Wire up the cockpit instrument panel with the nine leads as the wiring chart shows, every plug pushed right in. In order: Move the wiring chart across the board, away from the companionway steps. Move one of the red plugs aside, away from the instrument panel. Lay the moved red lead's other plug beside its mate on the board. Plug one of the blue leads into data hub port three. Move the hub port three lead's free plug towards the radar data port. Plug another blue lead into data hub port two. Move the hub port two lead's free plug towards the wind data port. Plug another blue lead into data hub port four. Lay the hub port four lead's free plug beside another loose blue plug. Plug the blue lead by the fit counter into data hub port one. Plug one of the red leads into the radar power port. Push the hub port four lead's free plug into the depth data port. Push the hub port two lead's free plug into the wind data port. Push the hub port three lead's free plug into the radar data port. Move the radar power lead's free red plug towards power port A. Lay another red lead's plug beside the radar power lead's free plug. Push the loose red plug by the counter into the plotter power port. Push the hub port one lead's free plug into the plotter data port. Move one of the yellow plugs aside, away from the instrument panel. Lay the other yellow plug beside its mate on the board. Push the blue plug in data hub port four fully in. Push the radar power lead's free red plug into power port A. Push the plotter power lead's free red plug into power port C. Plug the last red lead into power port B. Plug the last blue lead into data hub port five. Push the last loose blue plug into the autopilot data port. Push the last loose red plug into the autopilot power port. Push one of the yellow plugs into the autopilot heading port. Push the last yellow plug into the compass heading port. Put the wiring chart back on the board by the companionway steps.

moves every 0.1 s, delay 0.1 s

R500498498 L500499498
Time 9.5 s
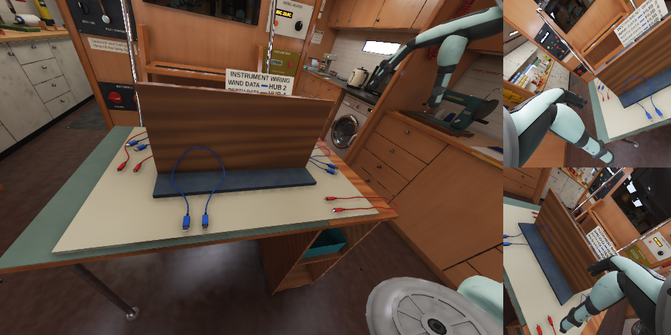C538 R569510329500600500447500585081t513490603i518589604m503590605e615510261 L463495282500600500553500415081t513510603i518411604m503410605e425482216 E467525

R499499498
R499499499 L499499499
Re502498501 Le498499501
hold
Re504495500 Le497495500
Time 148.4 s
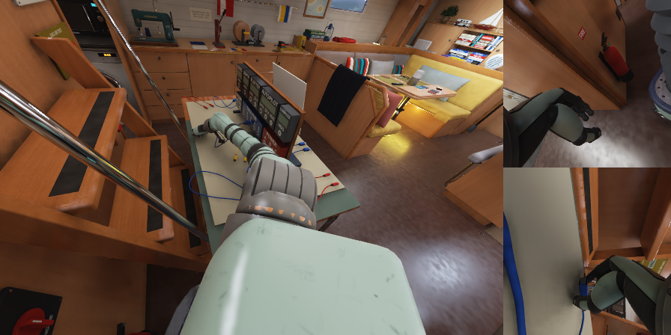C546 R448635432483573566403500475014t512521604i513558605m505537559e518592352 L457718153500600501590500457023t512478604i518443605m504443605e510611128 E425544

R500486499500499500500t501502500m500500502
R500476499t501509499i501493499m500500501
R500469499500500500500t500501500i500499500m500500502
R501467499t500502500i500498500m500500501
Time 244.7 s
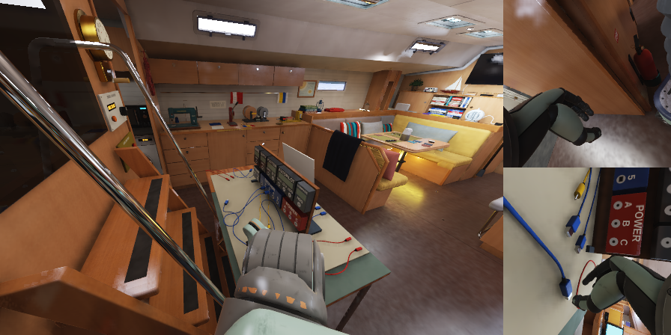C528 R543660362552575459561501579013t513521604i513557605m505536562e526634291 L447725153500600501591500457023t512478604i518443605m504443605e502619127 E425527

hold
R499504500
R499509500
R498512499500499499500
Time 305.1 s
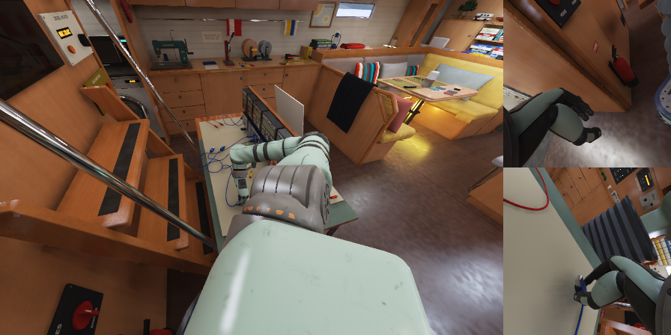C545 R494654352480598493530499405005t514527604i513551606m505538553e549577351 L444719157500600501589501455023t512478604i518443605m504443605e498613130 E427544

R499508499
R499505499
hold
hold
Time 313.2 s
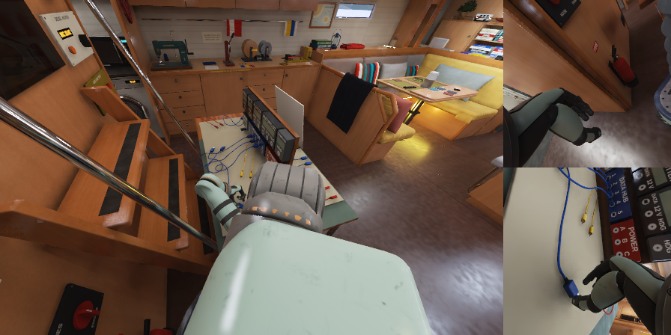C545 R493656353536590477554500584014t513521605i512558605m506536562e513629288 L445719158500600501589501455023t512478604i518443605m504443605e498613130 E427544

R500511502
R499507501
R499503500
hold
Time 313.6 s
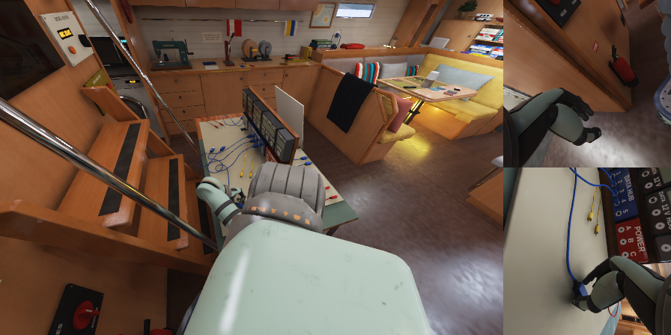C545 R493660353536590477554500584014t512521604i512558605m506536562e516629290 L444719158500600501589501455023t512478604i518443605m504443605e498613130 E427544

hold
Rt501500500i501498500
hold
Rt501505500i501495500
hold
Ri500494500
Rt500505500i500493500
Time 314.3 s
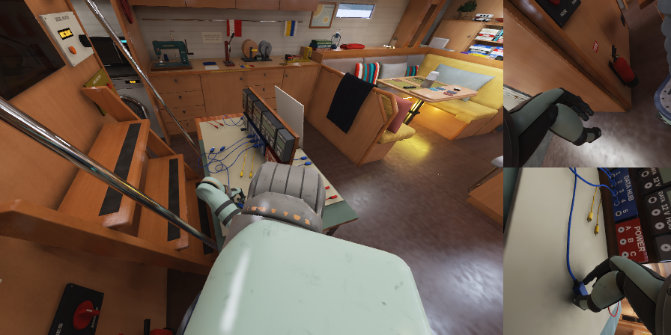C545 R493660354536591477554500584012t512523605i513558606m506536562e516629291 L444719158500600501589501455023t512478604i518443605m504443605e498613130 E427544

Rt501505500i501492499
Rt500505500i501490499
Rt500505500i501489499
Rt500506500
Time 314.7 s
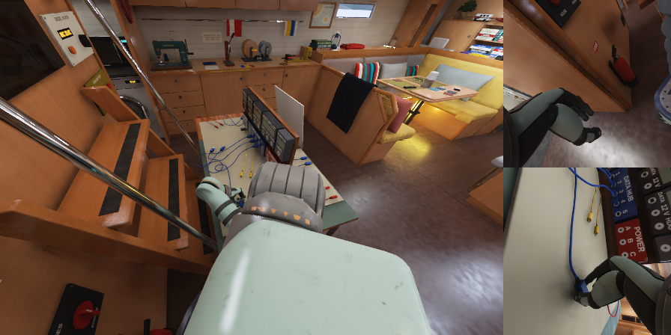C545 R493660354536591478554499584006t512527605i512555606m506536562e516629290 L445719158500600501589501455023t512478604i518443605m504443605e498613130 E427544

Rt501504499i502492498
Rt501510496i502486495m500500498
Rt502516493i504480492m500500497
Rt502517494i504479492
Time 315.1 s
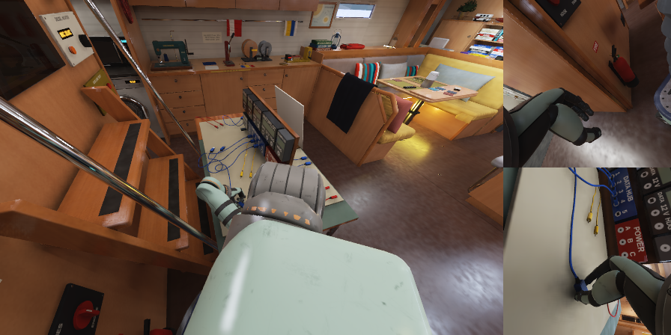C545 R493660354536591478554499584004t512529605i512553607m506536562e516629291 L444719158500600501589501455023t512478604i518443605m504443605e498613130 E427544

Rt502516494i504479492m500500497
Rm500500497
R498503500499499501500
Rm500500497
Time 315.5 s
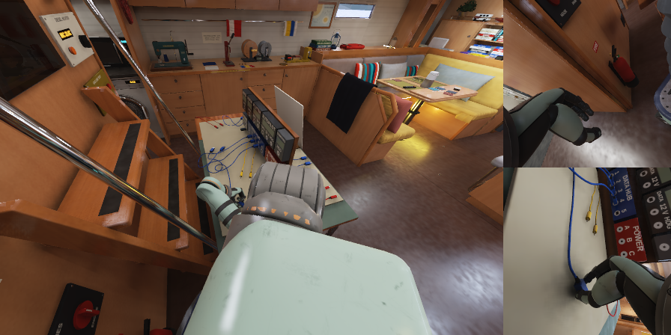C545 R493660354536590478555499584002t513530604i516553607m506537558e515629291 L444719158500600501589501455023t512478604i518443605m504443605e498613131 E427544

hold
hold
R496500500t504515495i500479492m500500498
R496494501
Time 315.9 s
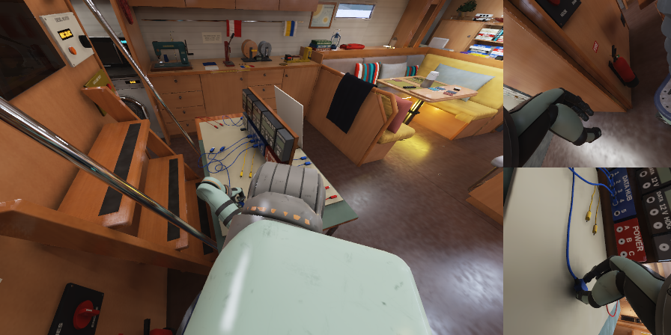C545 R494660354536590478554499584002t512530604i517553607m506537555e516629291 L444719158500600501589501455023t512478604i518443605m504443605e498613131 E427544

R498484502
R499473502t505512496i498484494m500501499e490500501
R498464504t505511497i497487495m500501499e487499506
R497459507500498500500t506512496i498485494
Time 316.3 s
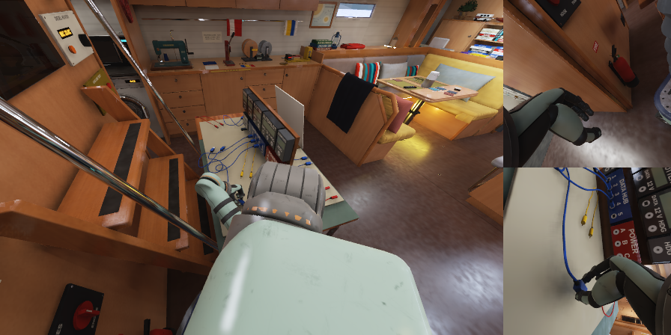C545 R493653354535591477554500584002t512529605i517551606m506537554e514629290 L445719157500600501589500455023t512478604i518443605m504443605e499613130 E427544

R493459512500493500500t504515494
R487462518500487499500t502518493i502484494e479497516
R481465526500479499500t500519493i503483494e484496523
R478467530500474499500
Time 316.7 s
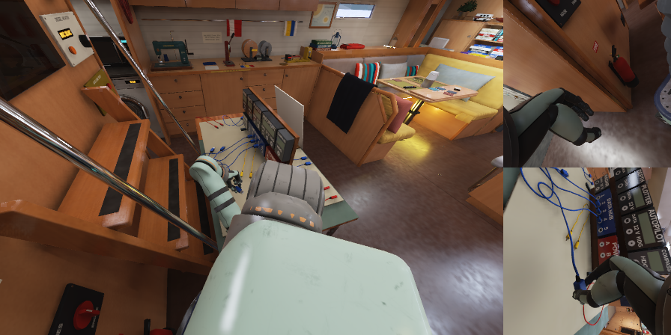C545 R491638358537591480547500588004t517528605i513551606m506538553e505628295 L444719158500600501589501455023t512478604i518443605m504443605e498613130 E427544

R477467532500472500500i503482493
R477468533500471500500t499517494
R477470533500471500500e502488538
R478472533500471501500
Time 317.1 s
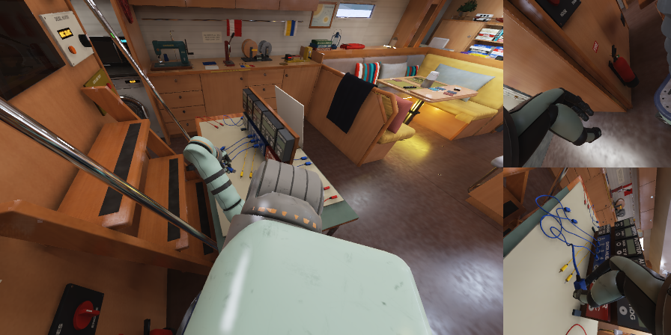C545 R480622374543590498504500600003t516529605i513551606m506538553e504625311 L445719158500600501589501455023t512478604i518443605m504443605e498613130 E427544

R479481536500474501500
R481493539501477501500
R483506543501479501500
R485515545500481501500
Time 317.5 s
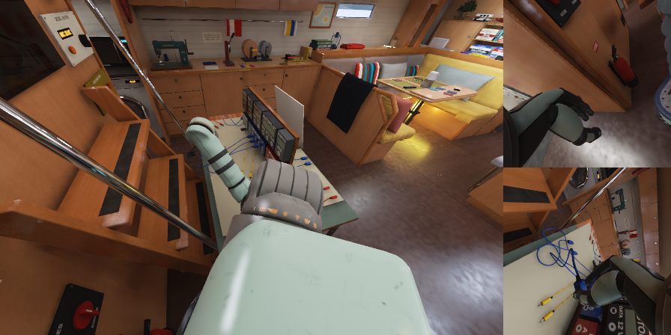C545 R471614390541590514466501594003t516529605i513551606m506538553e508617328 L445719158500600501589501455023t512478604i518443605m504443605e498613130 E427544

R485518546500482502500
R486520546500483502500t498517494
R489522543500485502500
R492524540501488502500
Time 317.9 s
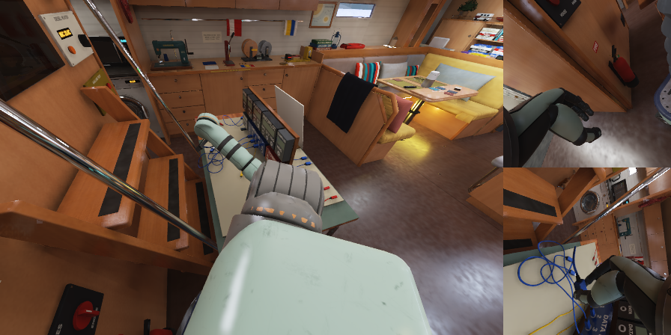C545 R464622411536590524442501581003t515529605i513551606m506538553e517606342 L444719157500600501589501455023t512478604i518443605m504443605e498613130 E427544

R497527535501492501500
R502531530501496501500
R504533527
R505534525
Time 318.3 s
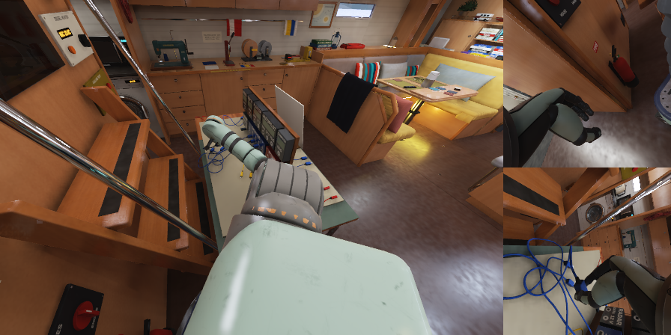C545 R462634427532590528432501574003t513528605i513551606m506538553e516600347 L445719157500600501589501455023t512478604i518443605m504443605e498613130 E427544

R505532520
R504528515
R503522509
R502518503500500501500
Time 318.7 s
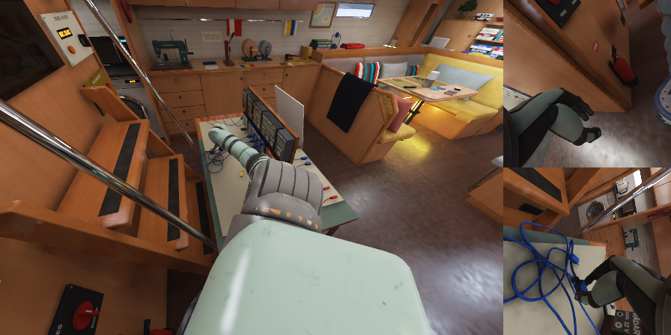C545 R463648436532590529432501573003t512528605i513551606m506538553e509597349 L445719157500600501589500455023t512478604i518443605m504443605e498613130 E427544

R501516500
R500515499t502513496i503486495
R501514499t501509497i501490497
R500512499i502490497
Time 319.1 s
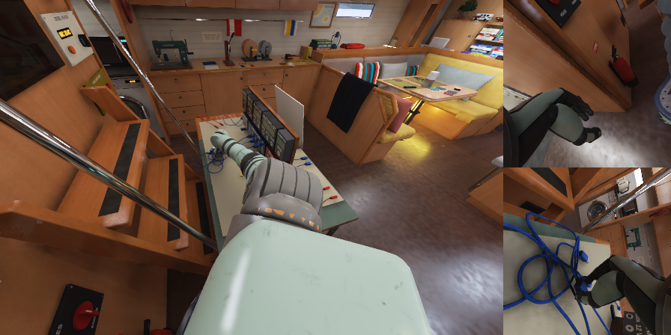C545 R464656438531591529432500573004t512528605i513551606m506538553e505597350 L444719157500600501589501455023t512478604i518443605m504443605e498613130 E427544

R500509499
R500505499
hold
R500501498i501489496
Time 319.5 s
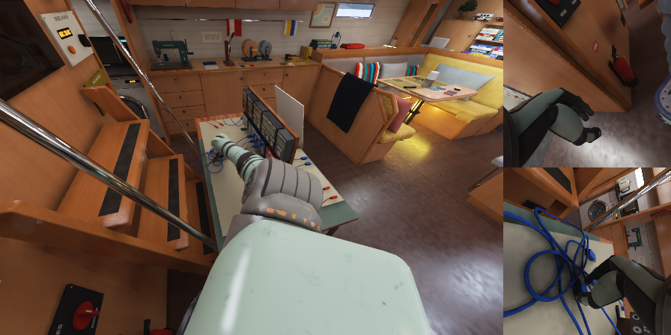C545 R464660438531591529432500573004t512527605i513551606m506538553e502596349 L445719157500600501589500455023t512478604i518443605m504443605e498613130 E427544

R500501499t502512497i502487496
Rt502514496i502485495
Rt503515495i503484494
Rt503517494i503482493
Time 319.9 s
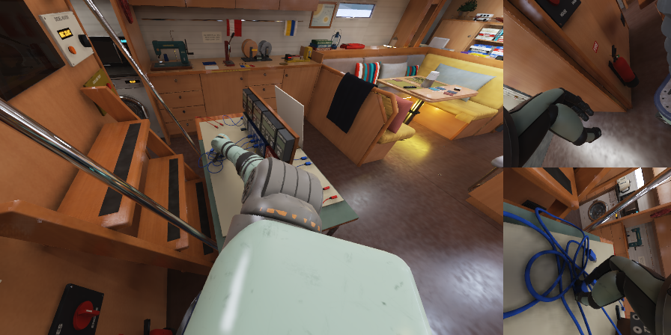C545 R464660438531591529432500573004t511528605i513551606m506538553e502596350 L444719158500600501589501455023t512478604i518443605m504443605e498613130 E427544

hold
Rt502512496i501488495m500500502
Rt502501499i499498498m500499506
Rt501494500i498505499m500500507
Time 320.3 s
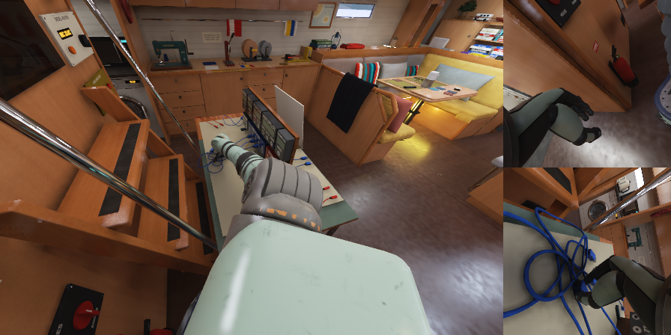C545 R464660438531591529432500573004t511528605i515551606m506538553e502596350 L444719158500600501589501455023t512478604i518443605m504443605e498613130 E427544

Rt502493500i499506500m500499506
Rt502493500i499506500m500500504
Rt502493501i499503500
Rt502494500i500503500
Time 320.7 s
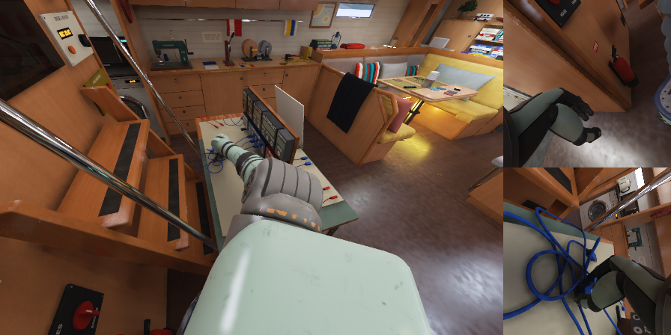C545 R464660438531591529432500573010t512524604i513556605m506536561e502596349 L445719157500600501589500455023t512478604i518443605m504443605e498613130 E427544

R500498499
R500494499t501496500i500500501
R500487500t501499501i500499500
R500478500t499502501
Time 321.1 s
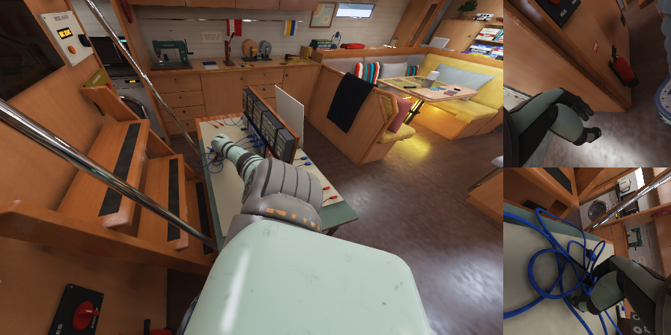C545 R464660437531591529432500573016t514519604i513558605m506537562e503596349 L445719157500600501589500455023t512478604i518443605m504443605e498613130 E427544

R501471499t499503500
R501468499t499503500
R501470499
R500476499
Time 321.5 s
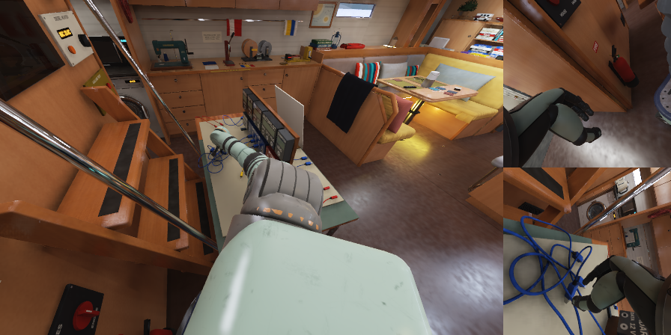C545 R464651437531591529432500573014t513520605i513557605m506537562e509596350 L445719157500600501589500455023t512478604i518443605m504443605e498613130 E427544

R499483500
R499491500
hold
hold
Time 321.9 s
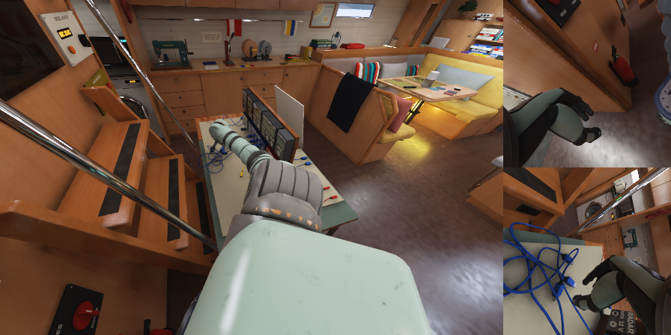C545 R464642437531591529432500573013t513521605i513557605m506537562e511596351 L444719157500600501589501455023t512478604i518443605m504443605e498613130 E427544

hold
hold
R500498499
R500497498
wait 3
